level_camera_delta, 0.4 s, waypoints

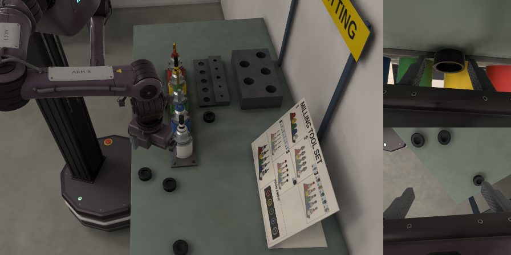R -115 863 612, -1 100 0, 90 1 -44, 110. L -139 1148 1087, 82 56 9, -11 0 99, 68. Base. Camera 1174, -1 78 63, 100 1 0

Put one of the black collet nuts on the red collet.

R500500500500500500500 L510506501 B500500500
